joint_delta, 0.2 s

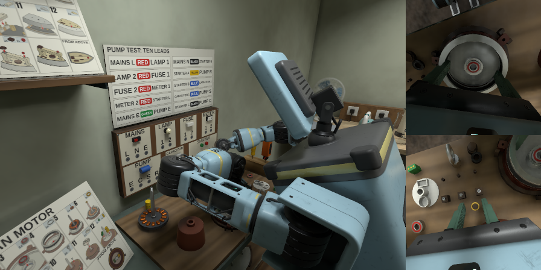R joints 118 27 -103 80 -66 96 -129, 483 -161 56, -47 -1 -88, -1 100 -1, 38. L joints 123 14 -104 109 -88 76 -116, 401 2 56, -1 0 -100, 50 87 -1, 101. Torso joints 398. Base. Camera -31 664 651, 63 -70 -33, -74 -67 1

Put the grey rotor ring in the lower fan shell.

R500500500500500500500500 L498500499499498499500504 B500500500
